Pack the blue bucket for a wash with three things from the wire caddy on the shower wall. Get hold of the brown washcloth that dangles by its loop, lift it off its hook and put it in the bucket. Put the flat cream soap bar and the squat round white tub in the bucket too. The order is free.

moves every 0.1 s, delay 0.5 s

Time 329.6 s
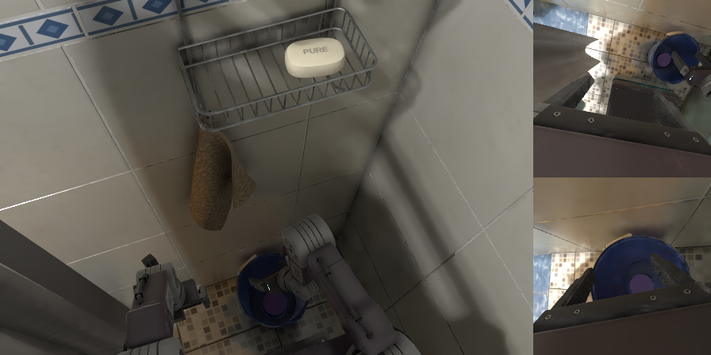C563 R500846347462586534583516553100e522724330 L450771303500600500594500533110e463658260

R501479499e500480500 L501480499e500479501
R500478500e500479500 L500479500e500479501
R500478500e500479500 L500478500e500479500
R500479500e500479500 L500478499e500479500
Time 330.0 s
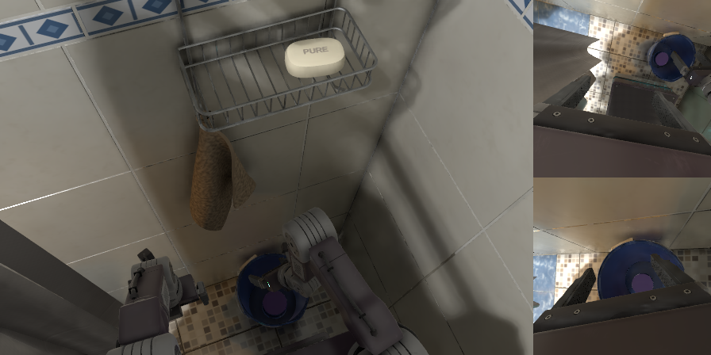C563 R500837347462586534583516553100e522715330 L450762303500600500594500533110e463649260

R500479499e500480500 L500479499e500479500
R500479499e500480500 L501479499e500479500
R500479499e500480500 L501479499e500479500
R500479500e500480500 L500479500e500479500
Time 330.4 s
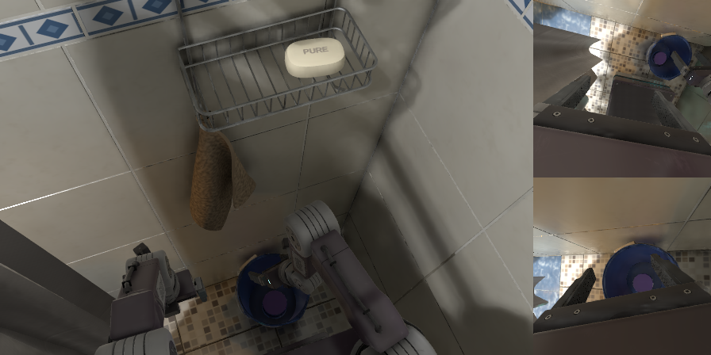C563 R500828347462586534583516553100e522706330 L450754303500600500594500533110e463640260

R500479500e500479500 L500479500e500480500
R501480500e500481500 L500480499e500480501
R501484499e500485500 L501484499e499480504
R500490499e500491500 L501490499e499486504
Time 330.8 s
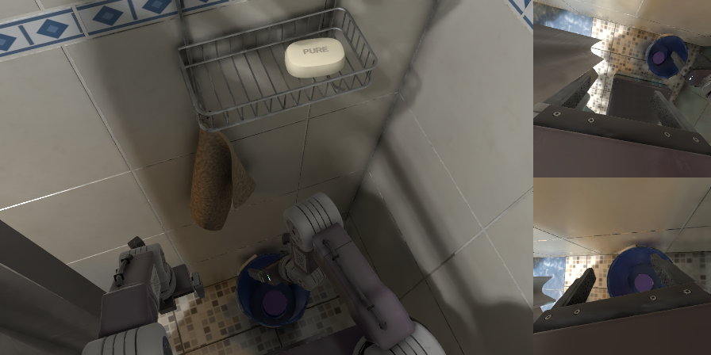C563 R500819347462586534583516553100e522697330 L450745303500600500594500533110e463631260

R500495500
hold
hold
hold
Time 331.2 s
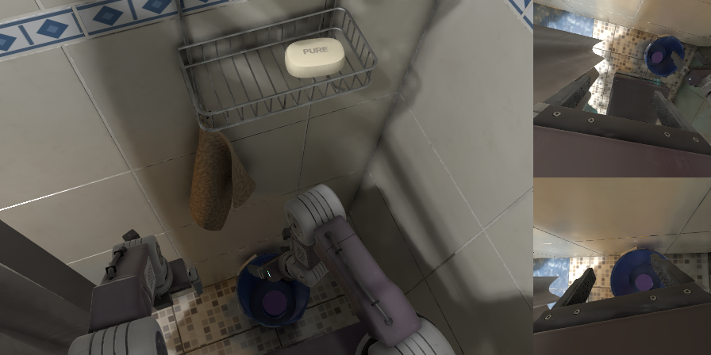C563 R500810347462586534583516553100e522688330 L450736303500600500594500533110e463623260

hold
R499487499498500498500
R498474499496500496500
R498461497494500495500 L500498499
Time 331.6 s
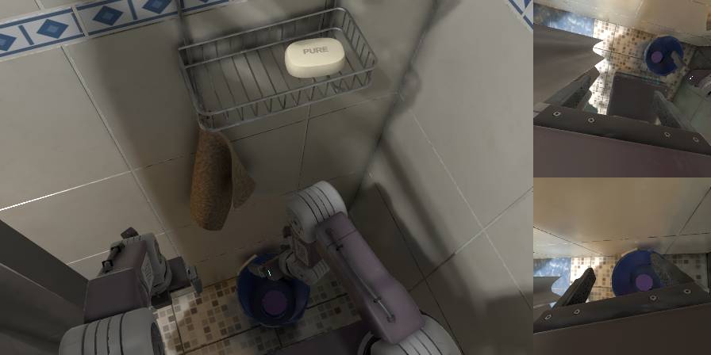C563 R500808347462586534583516553100e522686330 L450734303500600500594500533110e463619261

R498453496494500494500
R499447495494500492500
R499444494494500491500
R501443493495501492500
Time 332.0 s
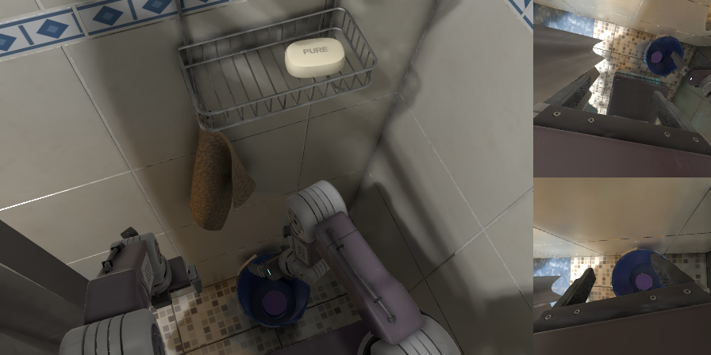C563 R500806347463587533584516553100e522684330 L450734303500600500594500533110e463619261

R502443492496502492500
R502443491497502492500
R503443490498501492497
R504444490499501492497
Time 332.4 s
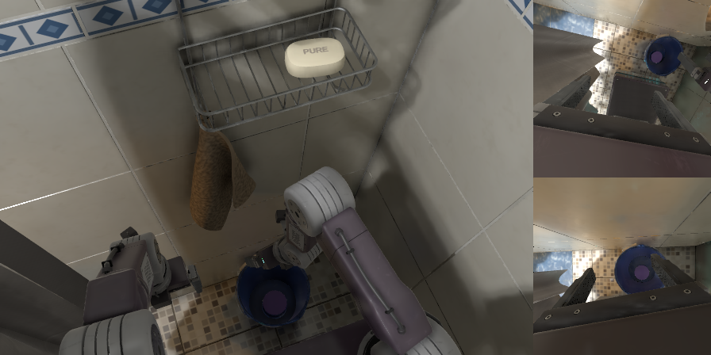C563 R499787346471592526585512551100e521661324 L450734303500600500594500533110e463619261

R504444489500502492500
R504444490501503493500
R505443490502503494500
R506443490503502495500
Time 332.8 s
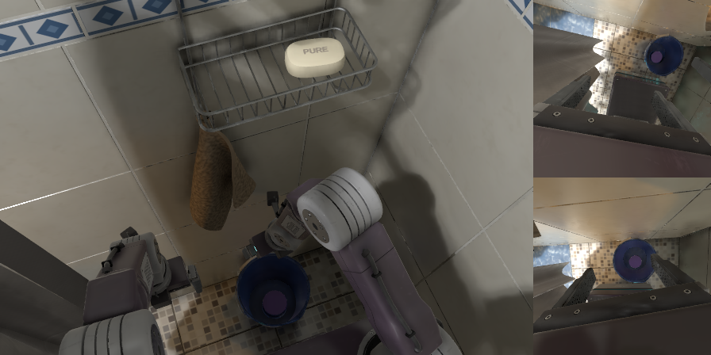C563 R500763343483596521587505549100e526638310 L450734303500600500594500533110e463619261

R506443490503502496500
R506443491504503497500
R507443492504503497500
R507443493505502498500
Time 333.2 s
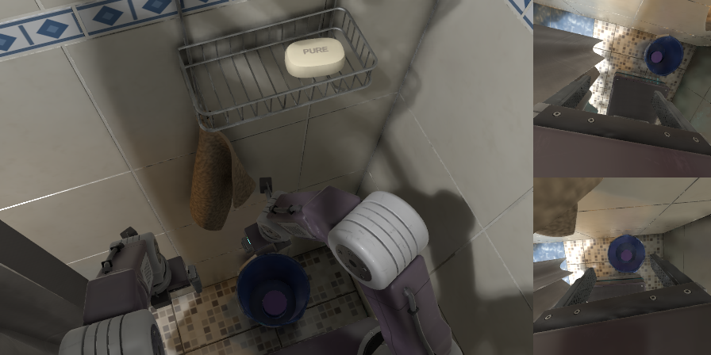C563 R501739338494597522588496547097e534624294 L450734303500600500594500533110e463619261

R507443493505502499500
R507443494505503500500
R507443496506503501500
R507442498506503502500
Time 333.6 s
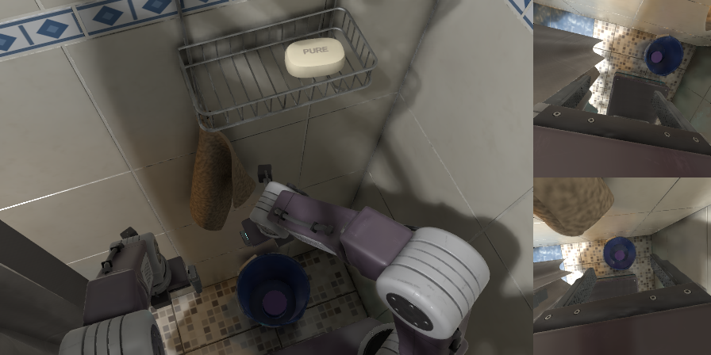C563 R503718335499597526589489543097e545617280 L450734303500600500594500533110e463619261

R508442498506503503500
R508442499507503504500
R508442501507503504500
R508442502507503505500
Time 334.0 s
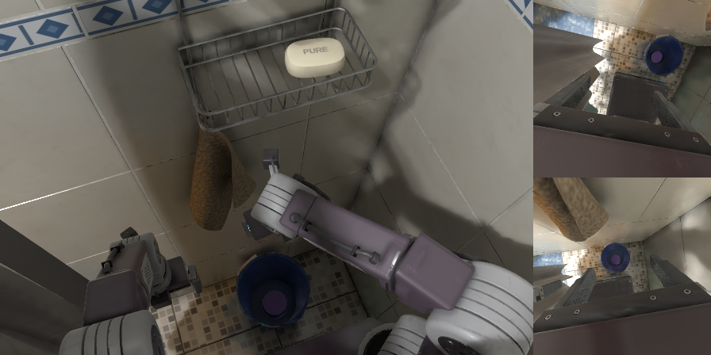C563 R507691331501594534591485539097e555615270 L450734303500600500594500533110e463619261

R508442503508503506500
R509442504509503507500
R511442506509504507497
R511442509510504508500
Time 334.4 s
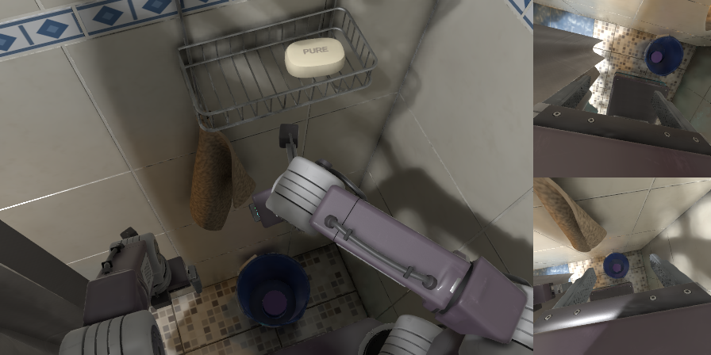C563 R510666330499590543593486533097e562615265 L450734303500600500594500533110e463619261

R511443514512504508500
R511446523514504508500
R509453532515505507500
R505471540514504505500
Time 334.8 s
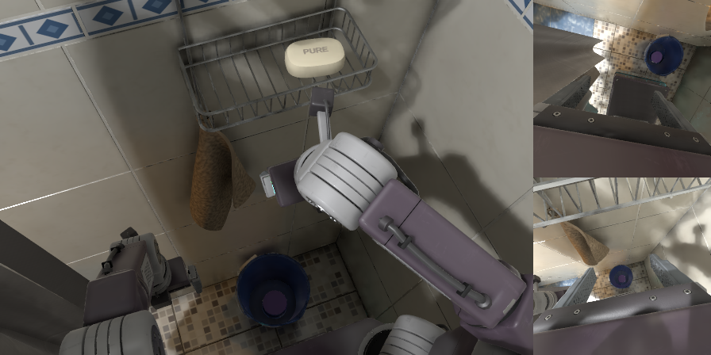C563 R513642331493585553595491528097e564615264 L450733303500600500594500533110e463619261

R500489544511503502500
R499501536507502501500
R498505524
R499503512
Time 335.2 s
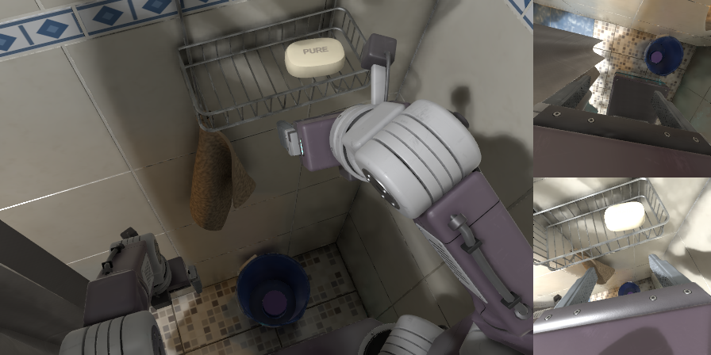C563 R518618336486574566597498522094e561615266 L450733303500600500594500533110e463619261

R500501504502500500500
hold
hold
R499504507
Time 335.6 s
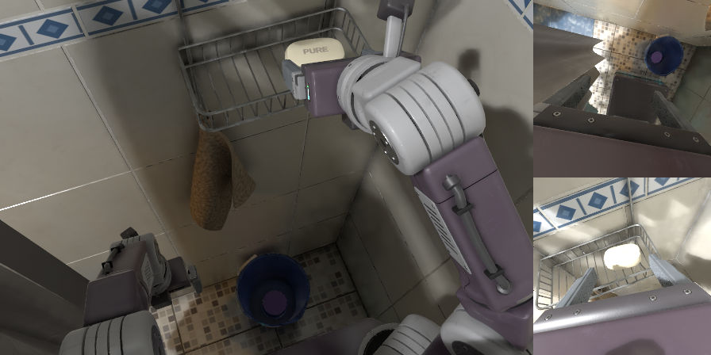C563 R519612353486563576598500518094e558615268 L450733303500600500594500533110e463619261

R497510515
R496514519
R496514519
R497512517
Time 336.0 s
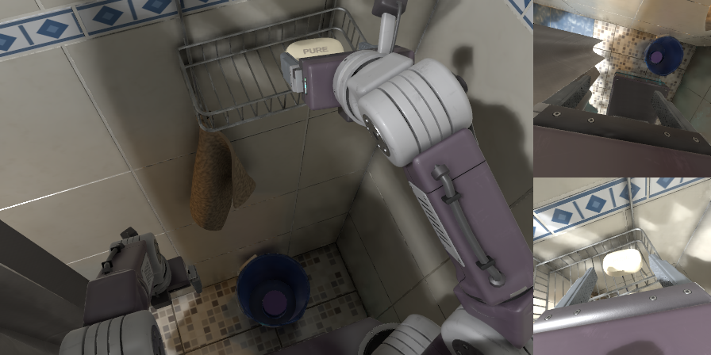C563 R519613355486561578598500518094e558615268 L450733303500600500594500533110e463619261

R498510513
R499505507
R500502502
hold
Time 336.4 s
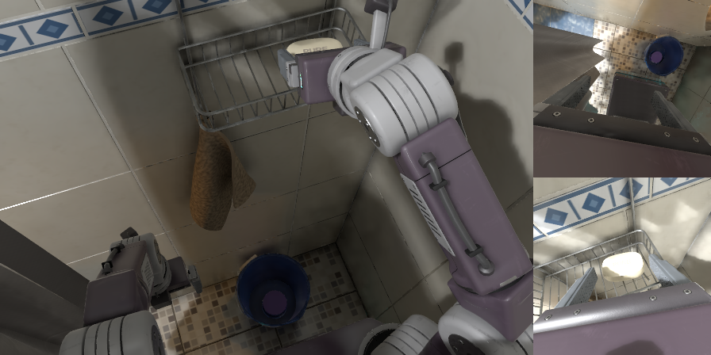C563 R518617361486561578598500518094e557615269 L450733303500600500594500533110e463619261

R500499499500500500496
hold
hold
R500499500500500500496
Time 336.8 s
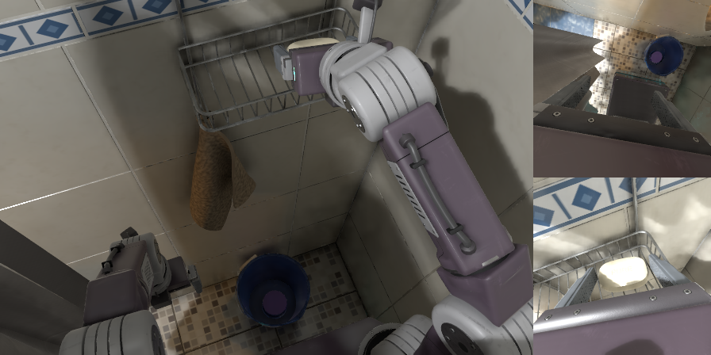C563 R517621367486561578598500518094e556615271 L450733303500600500594500533110e463619261

hold
R501499499500500500496
hold
R501500499500500500496
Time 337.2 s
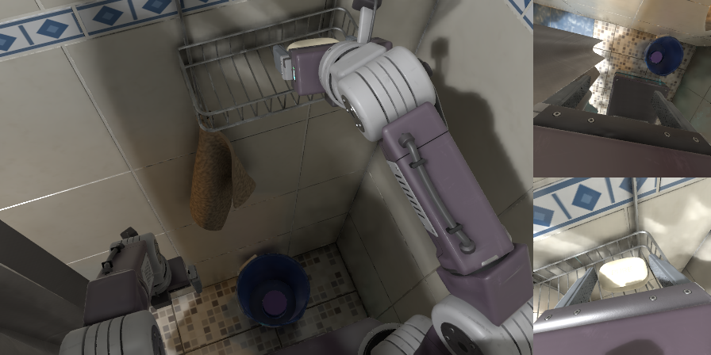C563 R517621367486561578598500518090e556615271 L450733303500600500594500533110e463619261

hold
hold
R500500500
hold
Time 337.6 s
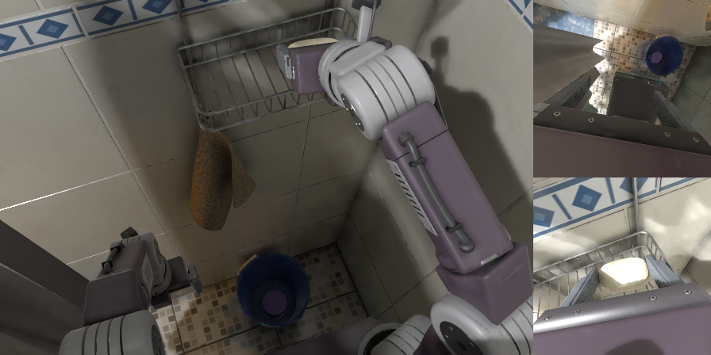C563 R516621367486562578598500518084e556615271 L450733303500600500594500533110e463619261

hold
R501490496
R502480492
R503475491
R504476490
R506481484
R509486475
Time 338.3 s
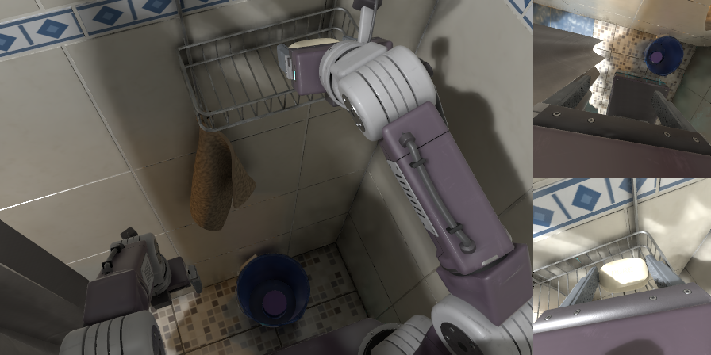C563 R517621366486562577598500518084e556615271 L450733303500600500594500533110e463619261

R513490463
R515495454499499501500
R510505451495497499500
R501518455491495497500
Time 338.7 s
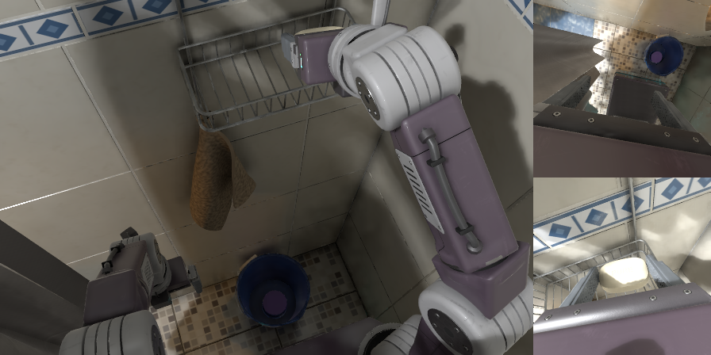C563 R518611362486562577598500518084e554615274 L450733303500600500594500533110e463619261

R491535470487495494500
R483548484486496492500
R481554493487496491500
R483554496489496491500
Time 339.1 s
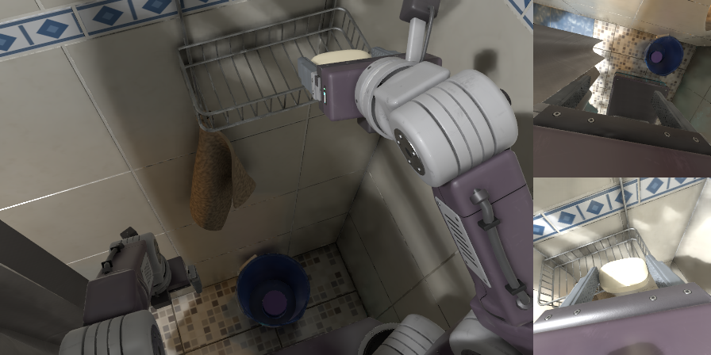C563 R523608346485562577598501519084e560615266 L450733303500600500594500533110e463619261

R486554497491496492500
R487554498492496493500
R489554499493496494500
R490554499494496495500 L500500500
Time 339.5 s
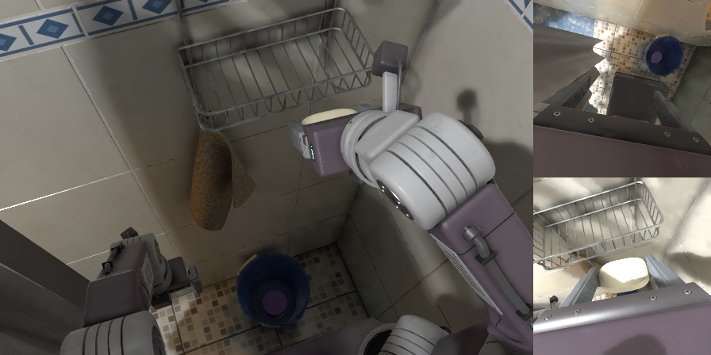C563 R519624335487575565597495525084e565615263 L450733303500600500594500533110e463619261

R491554499494496496500
R492554500494496496500
R493554501495496497500
R493553502495496497500
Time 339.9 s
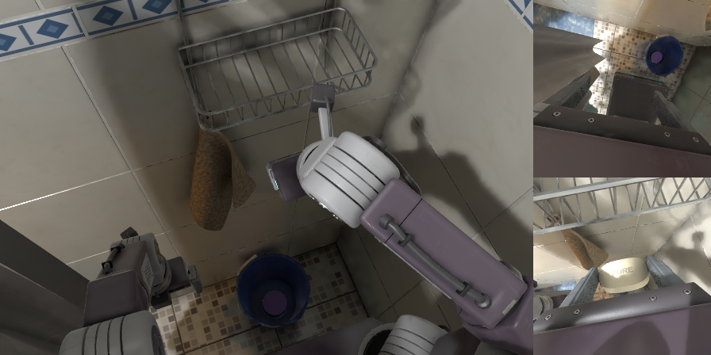C563 R513648334493584554594487532084e565615263 L450733303500600500594500533110e463619261

R493553502495496498500
R494554503495496499500
R494554504495496500500
R494553506495496501500
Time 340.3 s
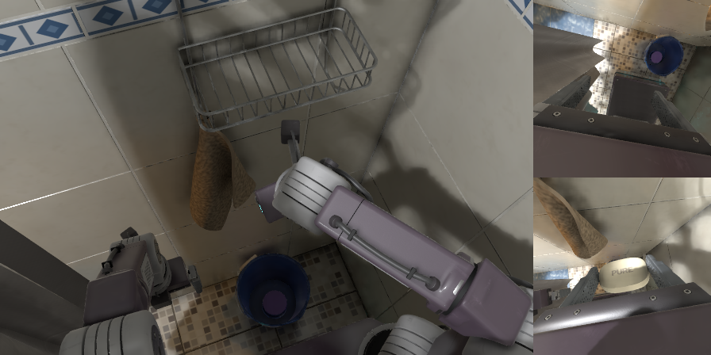C563 R509672335497589546591484538084e563615265 L450734303500600500594500533110e463619261

R494553506495496501500
R495553506496496502500
R496553506496496503500
R497553506496496503500
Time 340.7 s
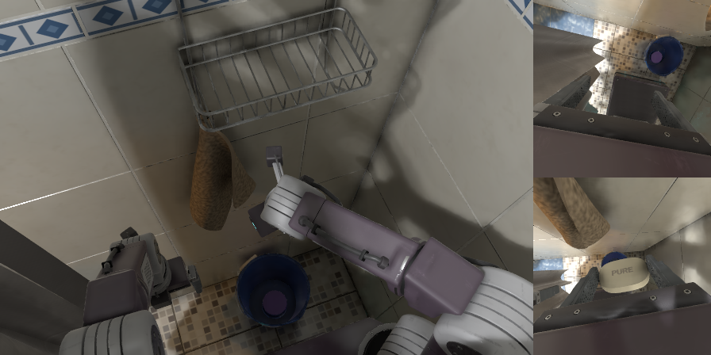C563 R506696336497592539588484545084e556615270 L450734303500600500594500533110e463619261

R497553506496497504500
R497553505496497505500
R498554504497497505500
R499554504498497505500
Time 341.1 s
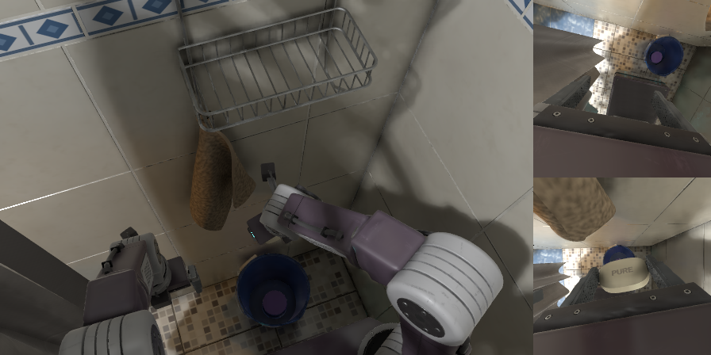C563 R504719338494595532586489550084e546617279 L450734303500600500594500533110e463619261

R501553502498497506500
R502553501498497506500
R503553500499497506500
R503552499499498505500
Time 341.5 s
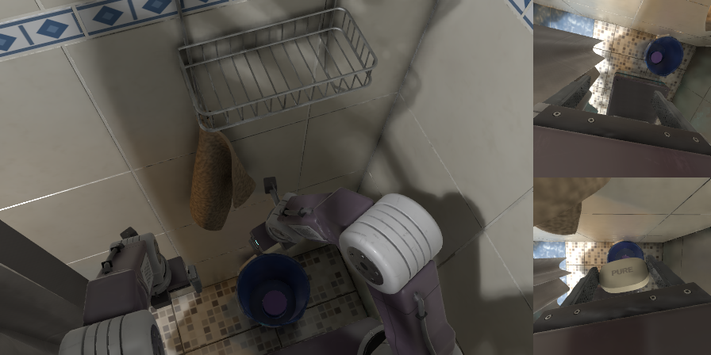C563 R503743340487596525584497555084e536623294 L450734303500600500594500533110e463619261

R504548498500499505500
R504542497500499505500
R504531498501499504500
R503521498
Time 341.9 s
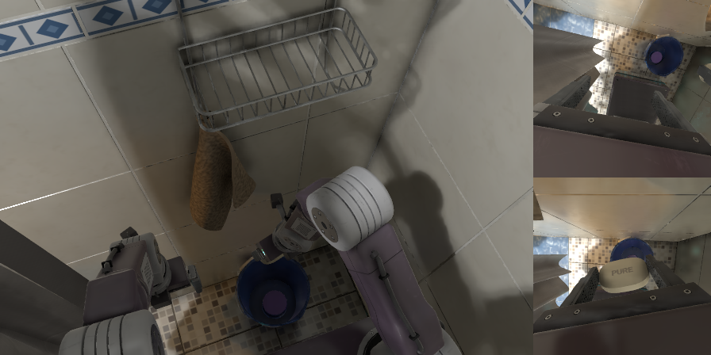C563 R503767341479596520581506558084e528638311 L450734303500600500594500533110e463619261

R501510499
hold
hold
hold
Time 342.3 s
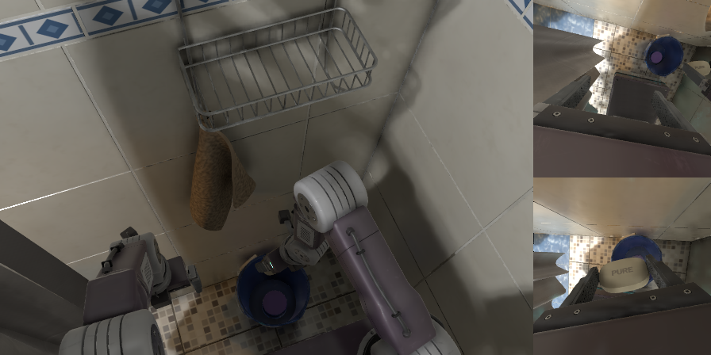C563 R504787340472594519579512560084e525657324 L450734303500600500594500533110e463619261

R501501499 L501502499
R501506499e501507501 L501506499e500506500
R500511500e501512500 L500511500e500513499
R500515500e501516500 L500515500e500518499
R500519499e501520500 L500519499e500520500
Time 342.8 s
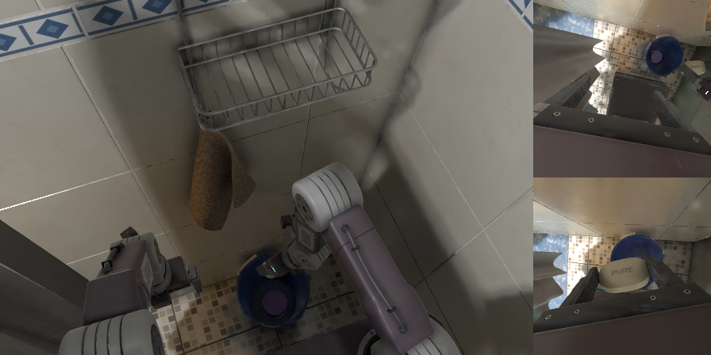C563 R505791340471594519579512560084e524663327 L450734303500600500594500533110e463619261

R500523499e500525501 L501524499e499522502
R500526500e500527502 L500527499e499523504
R500523500e501524501 L500523500e499522502
R500520499e501521500 L500520499e500521499
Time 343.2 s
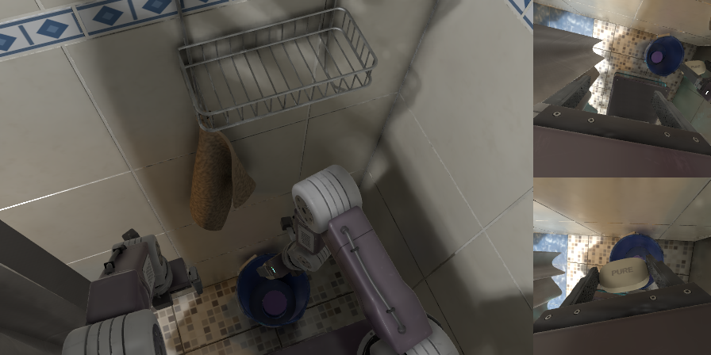C563 R505794340471594519579512560084e524666327 L450737303500600500594500533110e463622261

R501520499e501521500 L501521499e500521500
R501520499e501521501 L501520499e500521500
R500520500e501521501 L500520500e500521500
R500520500e501521500 L500520500e500521500
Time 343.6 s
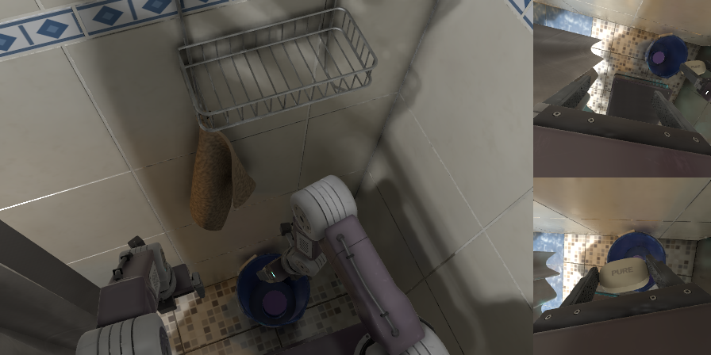C563 R505804340471594519579512560084e524676328 L450747303500600500594500533110e462631262

R500519499e501520500 L500520499e500521499
R500520499e501521500 L501520499e500521499
R500520500e501521500 L501519499e500521499
R500520500e501521501 L500520500e500521500
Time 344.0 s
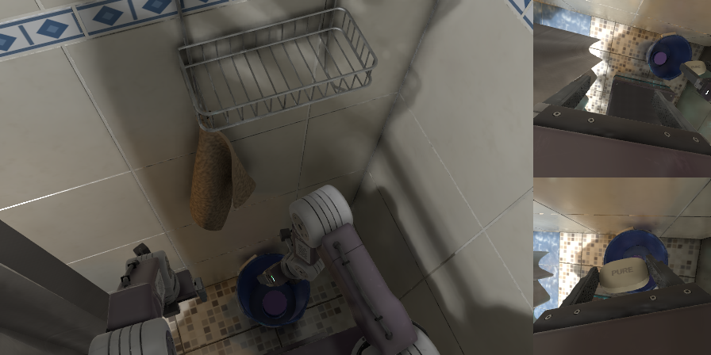C563 R505813339471594519579512560084e524686328 L450756303500600500594500533110e462640262

R500520499e501521501 L500521500e500521501
R500519499e501520500 L500520499e500521500
R500519499e501520500 L500519499e500520499
R501519500e501520500 L500519499e500520499
